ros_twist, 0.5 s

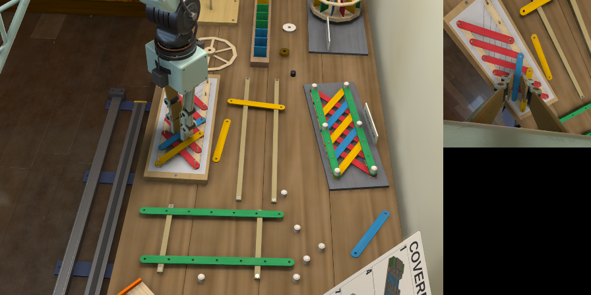R 368 651 48, 0 0 -100, 76 -65 0, 22. Camera 554 -377 1079, -6 68 -73, 100 8 0

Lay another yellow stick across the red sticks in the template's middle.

twist: {linear: {x: 0.014, y: 0.009, z: 0.060}, angular: {x: 0.00, y: 0.00, z: -0.09}}
gripper: {position: 0.022}
